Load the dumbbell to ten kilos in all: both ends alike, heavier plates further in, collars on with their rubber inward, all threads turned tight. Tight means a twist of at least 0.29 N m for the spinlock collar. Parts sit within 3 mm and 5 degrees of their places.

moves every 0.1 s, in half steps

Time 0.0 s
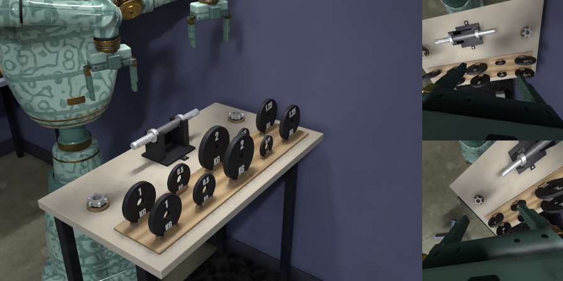C528 R429622555500600500587500550110e358559541 L496607619501600499587500549110e497571690

hold
R500498497499502499500 L500502483498498487500
R500498492499504496500 L500506458493498468500
R498498484499508493500 L497510426483496455500e510478456
R497498480500512492500 L492512400468496449500e511478446
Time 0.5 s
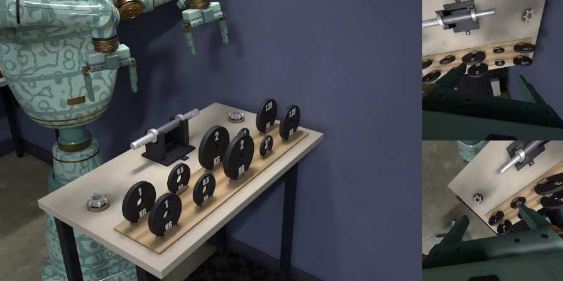C528 R429622553504600499589497546110e357560540 L495609608525597491584483552110e498567684

R500498477498516490500 L479514379450496459500
R501498476500518489500 L469514366436496474500
R500498475501520487500 L456514359426496495500
R497498472503524489500 L446512358422496513500
R497498469506528489500 L441506363420498530500
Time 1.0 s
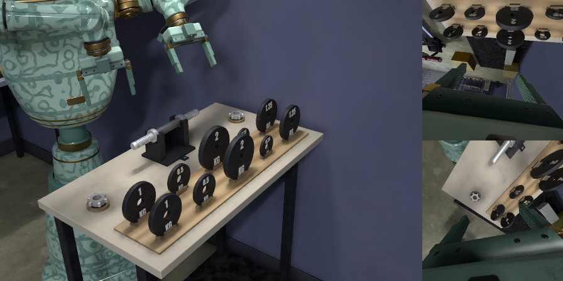C528 R429622546514599499595487528110e351561536 L485613572534574442579511560110e501566669

R497498469507530487500 L438502369420500545500
R495498468510532487500 L438498383426504553500
R493498468513534487500 L438496397433508557500e505558472
R490498468515534487500 L443492410438514557500e504562476
R488498466517536489500 L447490423445518553500e498578473
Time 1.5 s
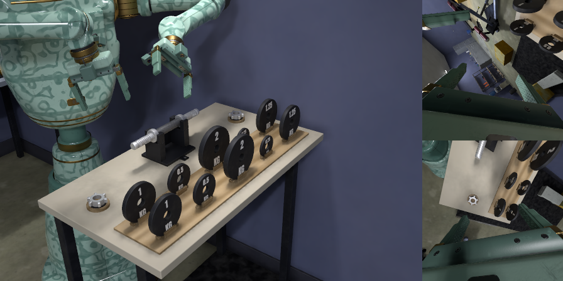C528 R428621538524597503597476499110e342567531 L470613546504540408562571534110e502580659

R487496465518536490500 L454486438452520543500e494596480
R484498468520538491500 L460486452455520532500e484616485
R484498468521538490500 L467486462456520516500e473628490
R481496468523536491500 L473486471456516502500e460634495
R478498468524534493500 L480486480457514486500e452624495
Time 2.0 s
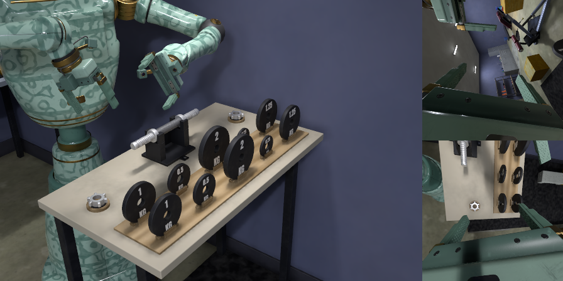C528 R423621528536593512587472459110e332572528 L458609533479497402545588487110e497609655

R477496466524534493500 L483488486460514472500
R476498468525534494500 L482492490466516458500
R476496468525532494500 L477498495474522446500
R474498469524530496500 L472502495481534437500
R471496469523528497500 L465504493485544429500
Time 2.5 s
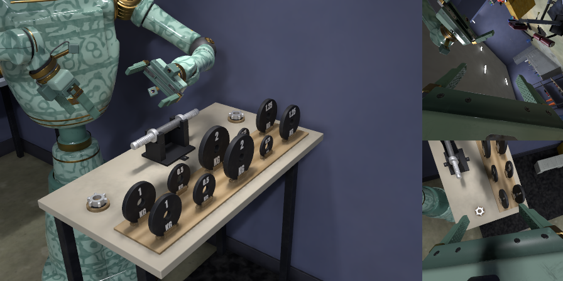C528 R417620519546587520568481430110e323578526 L452608530453488413571553454110e489623651

R470498471523526497500 L460508495492554425500
R470496471521524496500 L456514493501562422500
R471496472520522497500 L455516492511564421500
R471496475517520497500 L456518490522560421500
R473498476516518496500 L462516488530552418500
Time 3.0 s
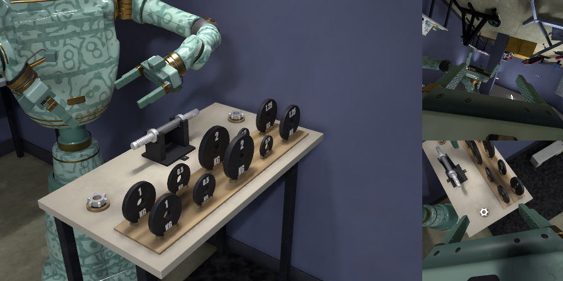C528 R409619512553581525552493415110e314581526 L441613528422539451556509418110e492601630

R474498480514514497500 L467516485537540413500
R477498483510512498500 L476510482536526415500
R482496487507508499500 L484506482532512422500
R487498493506506500500 L491502489521504445500
R496498499503502500500 L496498496510500473500
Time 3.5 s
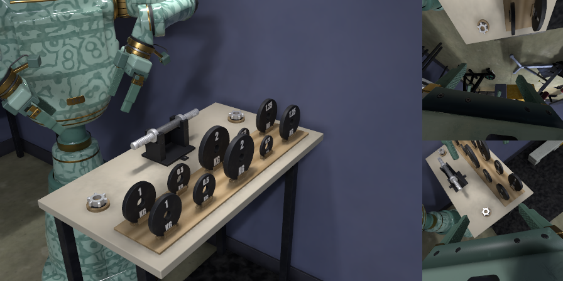C528 R404619508556578527544499410110e310583527 L436615524457587478544500410110e477572607

R501500501
hold
hold
hold
hold
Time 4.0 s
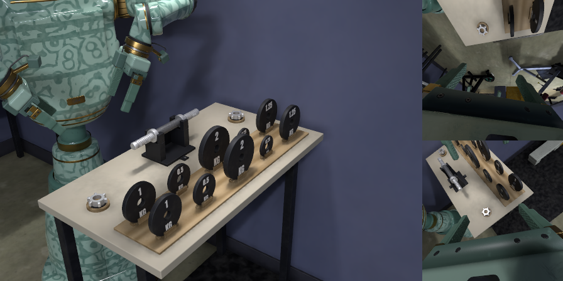C528 R405619508556578527544499410110e310583527 L436615524460589479544499410110e476571606

R500498503 L497500503
hold
R499498501 L497498503
hold
hold
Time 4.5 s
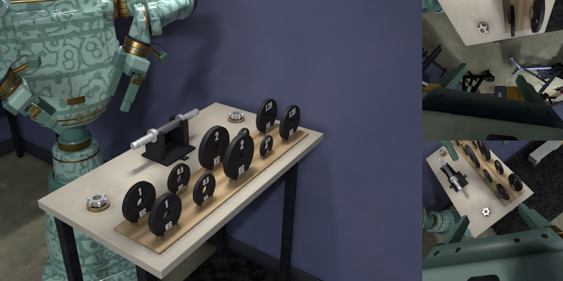C528 R405619508556578527544499410110e310583527 L436615524459589479545499410110e476571606

B500501501
B500505509
B499512523
B498520539
B498528553
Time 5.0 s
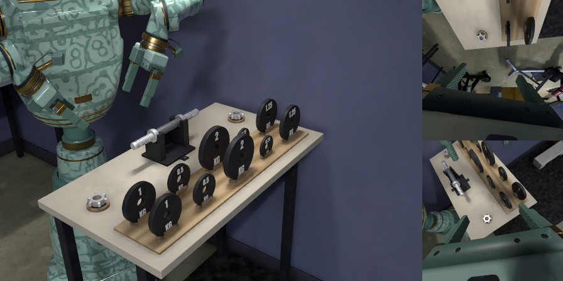C528 R416619513555578531550499413110e321583526 L446615530461589477550499413110e482571616

B497533564
B496536569
L499498501 B496538572
B496537570
B497534565
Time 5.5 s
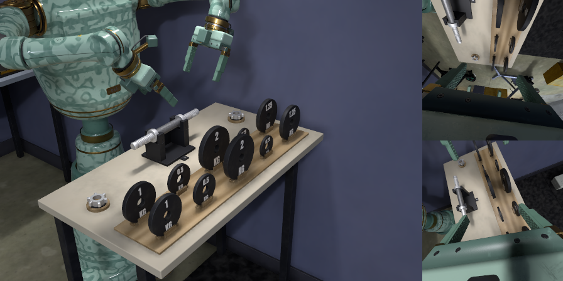C528 R463619542545578544570499429110e367583530 L488615567468589467570499429110e500571657

B497530557
B498524546
B499516530
B500507514
hold
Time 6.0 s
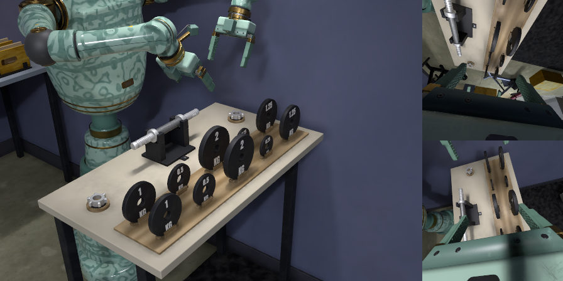C528 R486619564538578549580499440110e392583538 L507615592473589463580499440110e506571683

hold
hold
hold
hold
R500506500 L499506499
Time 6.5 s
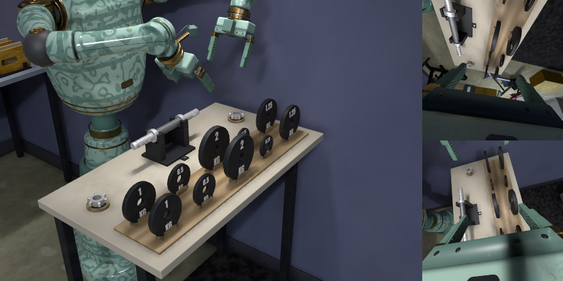C528 R485619563538578549580499439110e392583538 L507615591473589463580499439110e506571683

R499518499e501524499 L497518497e504520499
R499532499e501540496 L500532500e508534500
R500546500e501550493 L501544501e510544501
R503548500e501550493 L501546501e510544501
R500542500e501546493 L499544501e510542501
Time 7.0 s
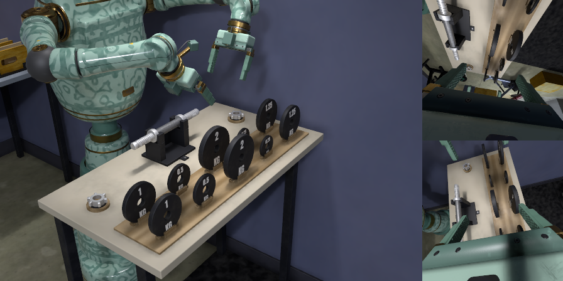C528 R485630563538578550579499439110e392593537 L507626591473589463580499439110e507580683

R497534500500500500500e501540493 L497536500e508538500
R499530501e501536493 L497528500e508534500
R499534501e503540491 L500532500501500501500e510536498
R500538500e503546491 L501540501e511542500
R500540500e503548491 L500542500e513544501
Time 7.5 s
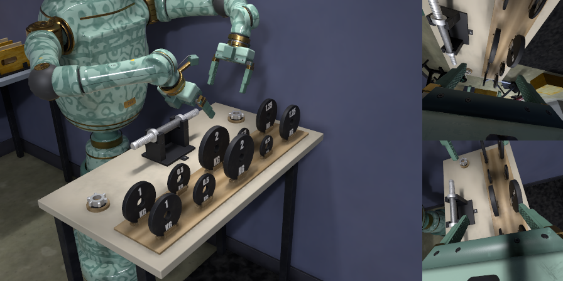C528 R485639563538578550579500439110e392605535 L507636591472589464580500439110e510590683

R499538501e503546491 L500538500e513542504
R499540501e503546491 L499538501e514544503
R499538501e503546491 L499538501e514544503
R499536501e501544490 L499536501e514542503
R499536501e501546490 L497536500e516542504
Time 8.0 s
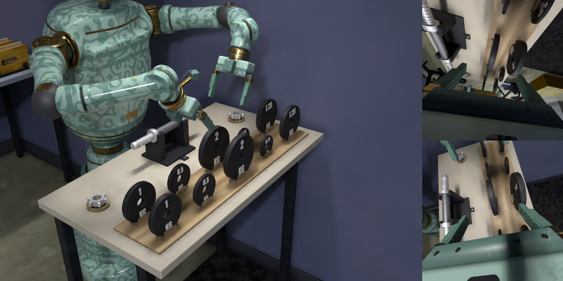C528 R485650563538578550579499439110e392617532 L507646591472589464580500439110e514602683

R499530501e503546489 L496530501e516542504
R499518501e503536491 L499518501499500499500e513530504
R497504503e501518496 L499504501e506514503
R497496503
hold
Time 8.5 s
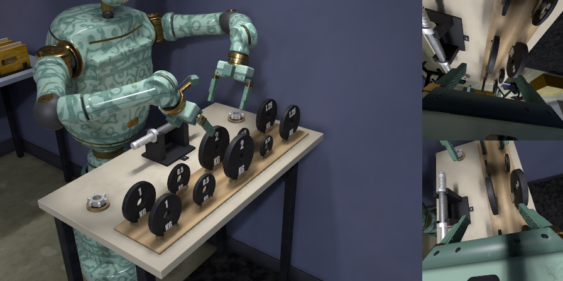C528 R485653563539578549579499439110e393624531 L506649591473589463580499440110e516608684

hold
hold
R504514510501500499460 L493516496500502500460
R510526521501500499460 L487530490500502500460
R520544534501500499460 L483550480501502501460
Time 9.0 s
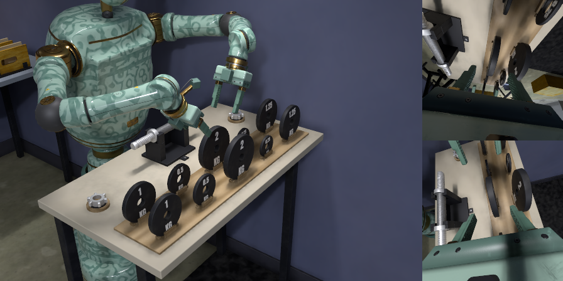C528 R487657566539577550579499439066e393626531 L505654589472589464579499439060e516610683

R529558539501500499469 L480564475501502501473
R530564544 L477572472
R529562542 L479570473
R523550534 L481556479
R516536524 L487538485
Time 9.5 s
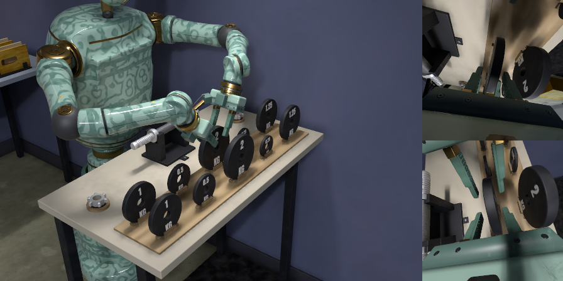C528 R494672576539577551580500439044e401634535 L500671583472589465578500438044e514619676

R509518511 L493518493
L496506499
hold
R499498501
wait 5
L501498501
hold
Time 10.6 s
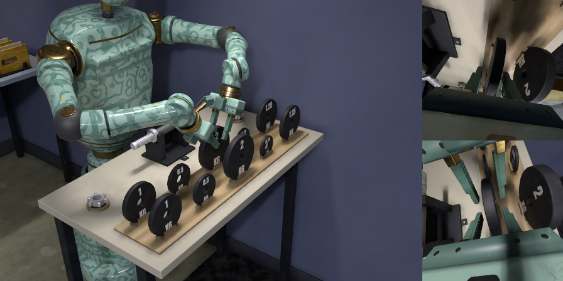C528 R495674577539577551579499439044e402635536 L499672582472589464578500438044e513620675

hold
hold
R499500501500500500460 L500500500500500500460
R499500501500500500460 L500500500500500500460
R499500501500500500460 L500500500500500500460
R497500503499500501482 L501498499500500497482
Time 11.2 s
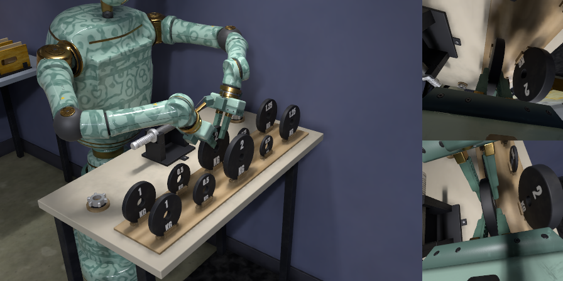C528 R495674576540577550579499439018e402635536 L499672582472589464578500438018e513620675

L500498500
R496498504500498500500 L500498500500498500500
R496494504 L500494500
R496488504 L500488500
R496480504 L500478500
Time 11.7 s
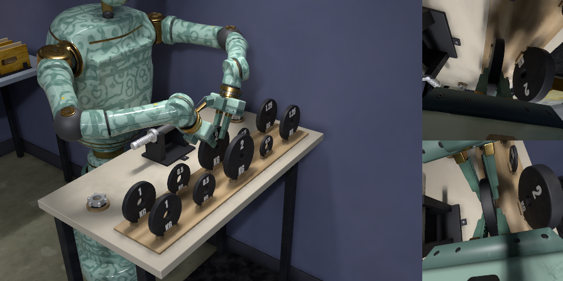C528 R495674576539577550579499439018e402635536 L499672582472589465578500438018e513620675

R496468504 L500468500
R496460504 L499460501
R497460506 L499458501
R497464506 L500464500
R497472503 L500472500
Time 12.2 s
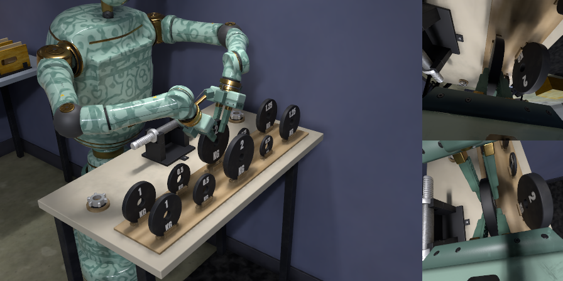C528 R495668577539577550579500439018e402632535 L499666582472589465578500438018e513617675

R497480503 L500480500
hold
L500488500
hold
L500488500
R499486507499502499500 L501486501499502499500
R500482508499506499500 L503482506497506500500
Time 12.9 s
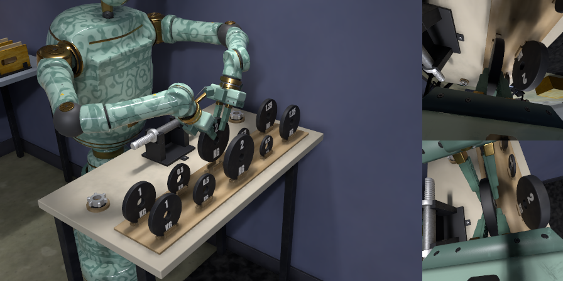C528 R495666577540577549578500438018e403631535 L500665582471589465577500437018e513616675

R502476516497512500500 L507476510496512501500
R504472521496516501500 L509472514496518501500
R507468530494524503500 L513468521494524503500
R509464537496528504500 L514464528494530506500
R510460544496532504500 L516462532493532507500
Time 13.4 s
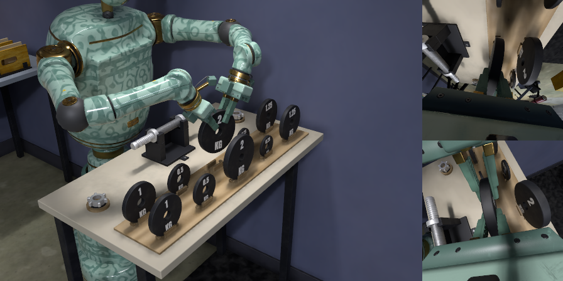C528 R498661583546581537563500422018e405628535 L503660588461587469562500422018e514615677

R509460545494532506500 L513462532493532507500
R507460547496532504500 L512464534493532507500
R506462548496530504500 L510466535493530507500
R508464549494530506500 L509468537494530509500
R508464552496530507500 L509468540494530509500
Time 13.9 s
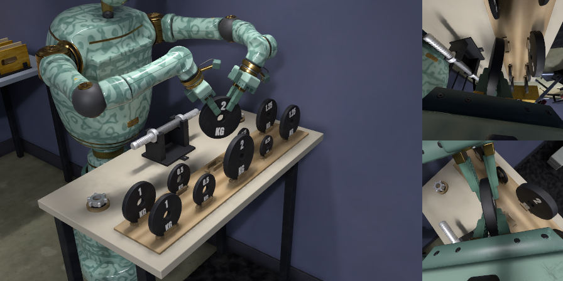C528 R500654594548585521540500408018e415620540 L507654596448583478539500408018e515612678

R506466554496530507500 L506470540496530510500
R503468554496530507500 L503474542496530510500
R503470554497530509500 L502476541497530509500
R505472555499530507500 L500476542499530510500
R502474555499530507500 L499480544499530510500
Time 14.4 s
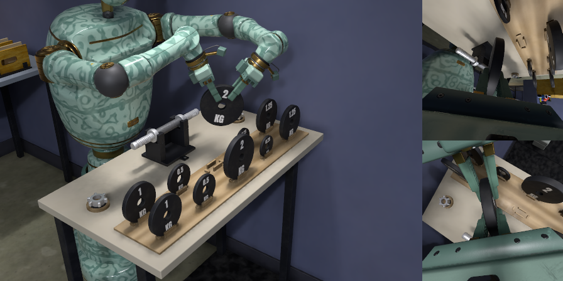C528 R502649609543590504509500400018e429611551 L510649608436576495508500400018e514608678

R501474557499528510500 L496482544499530513500
R499478558499528510500 L493484547499530513500
R499482558500530508500 L491488547500530511500
R496486558500530508500 L488492547502530513500
R493488558502530510500 L485496547503530514500
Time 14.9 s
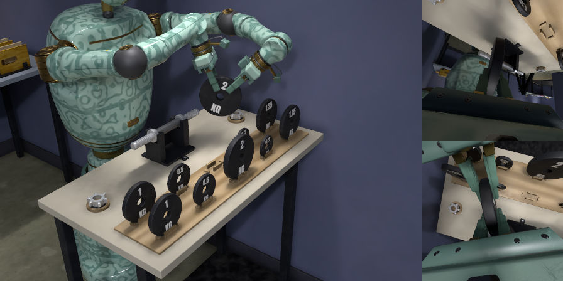C528 R501647622534594494483499401018e440604567 L509648620430570513482500402018e513606677

R491494555502528510500 L479502547503530514500
R486502557503528508500 L476508547504530513500
R482510555503528508500 L471516547504530513500
R479518553504528510500 L466524546504528513500
R474526550504526510500 L461534543506526511500
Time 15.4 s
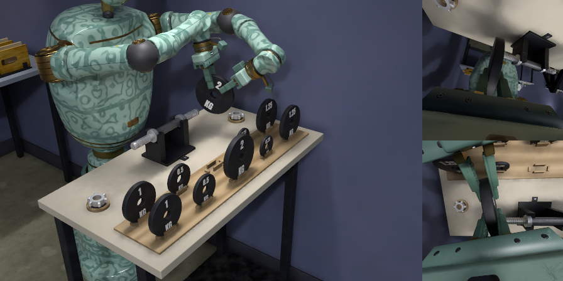C528 R497652638520597489455499411018e447604582 L504654633429561536454500411018e514605678

R471534544504524507500 L456542539506524511500
R468540536506520506500 L454548530506520508500
R463544529504516504500 L451550524506518508500
R468540522504512504500 L455544517504514507500
R475530514503508503500 L463534512503510506500
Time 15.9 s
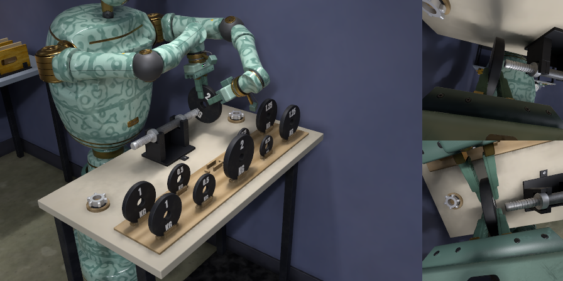C528 R488665646513599490441499420018e449613586 L494667640433555550440500420018e515613680

R485516507501504501500 L475520506
R490508504 L480510503503502503500
L487502502
hold
hold
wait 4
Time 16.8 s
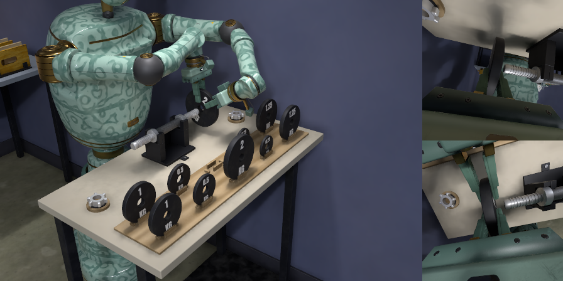C528 R486668646512599490439499421018e449616586 L492670640434555552438499421018e515616680

R497492494501500499500 L489494494
R494492489e496506484 L486496489
R491492483501498499500 L484496485
R491492483 L484496485
R490492485 L484496485503500500500
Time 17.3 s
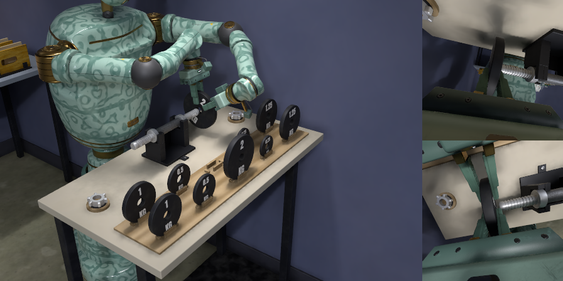C528 R484668643512599490439500421018e448618583 L490671637434554552438500421018e514616677

R490490487 L484494487
R489490486 L483494486
R486490483 L480494483
R480490478499498496500 L474492478497500497500
R476490473494498492500 L471490472496500493500
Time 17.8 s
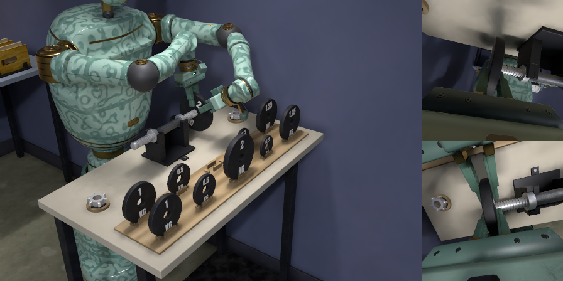C528 R480669638515598489439500421018e446618577 L486671632435556551438501421018e513617673

R470490468491500489500 L466490466493500490500
R467490465490500487500 L463490464491500489500
R464482465491498489500 L461490462491500489500
R467482468491498489500 L466486464491500489500
R473486473493498490500 L471490469493500490500
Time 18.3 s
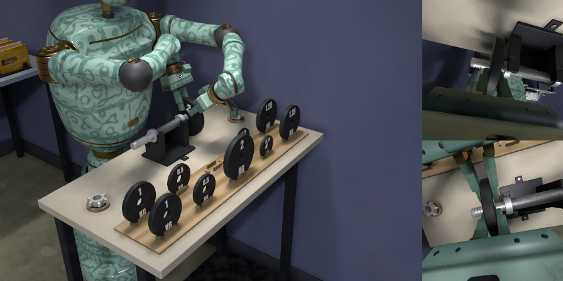C528 R473668630524595481439500421018e443614569 L479670624441566547438500422018e511617669

R479488479494498492500 L477490475494498492500
R484488487e491482489 L483492483
R490488493e493478490 L489492489
R496488499e496486496
Re499492499 L496492499500500500500
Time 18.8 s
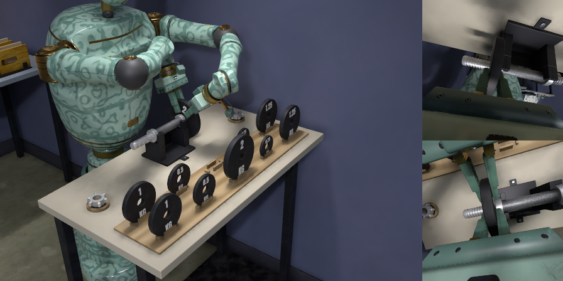C528 R469668626528594479439500421018e440611566 L475669620444569545438501421018e509617667

hold
hold
R496492501500500500500 L499494501
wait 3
R499498501500500500526 L499498501500500500526
R499496501 L497498500
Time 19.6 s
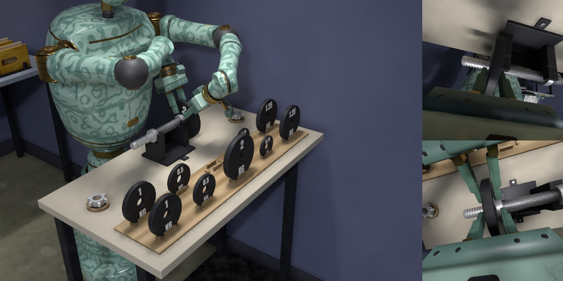C528 R469668626528594479439500421044e440611566 L475669620444570545438501421040e509617667

L497496500
R500498500 L499500499501500501500
L500500500
hold
hold
R497492503 L504494499
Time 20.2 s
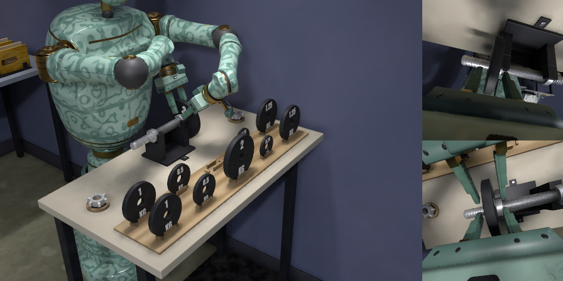C528 R469668626528594479439500421044e440611566 L475669620443569545438501421044e509617666

R493484504 L510486493
R487462510 L522472483
R483440514500498500500 L535456476
R493436504500488500500 L551450471499488499500
R511448483500474500500 L561458473499474499500
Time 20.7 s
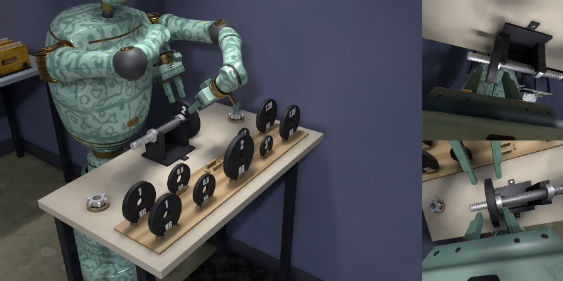C528 R467659628529594479440500420044e440604567 L481662615443569544439501421044e506611662

R528464463500462500500 L566470475500462500500
R538476450500456500500 L565478477500456500500
R541482444500454500500 L561484478500452500500
R542486440500452500500 L558488478500452500500
R542490437499454499500 L552492475501454499500
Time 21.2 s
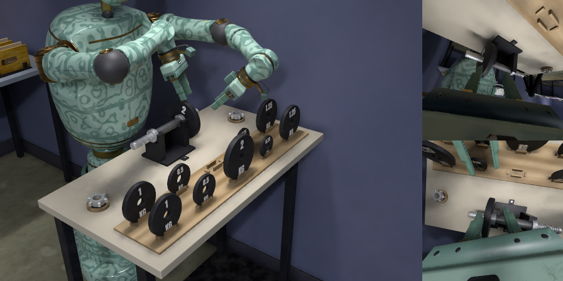C528 R475651616534594491473500404044e428602552 L498656609431569520473500404044e508612665

R540492433499456499500 L548492471500454497500
R539494429500456500500 L542496469499456499500
R539498429501456499500 L539498466499456499500
R539502426501458499500 L536500460500458500500
R538504425499460499500 L535504459500458500500
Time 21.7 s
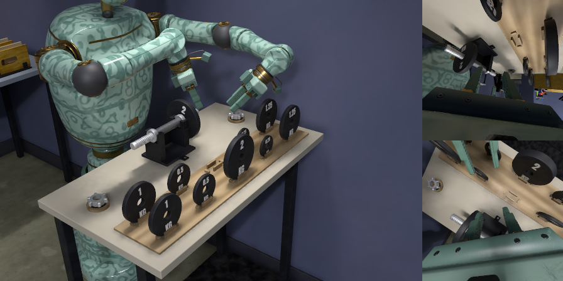C528 R486650598535594506514501401044e416606542 L510655600429570491514500401044e509615666

R539508423499460499500 L531506457500458500500
R539510423499460499500 L531508457499460499500
R539512423500460500500 L529512456499460499500
R542514423500460500500 L526514456499460499500
R546516427499460499500 L528514457499460499500
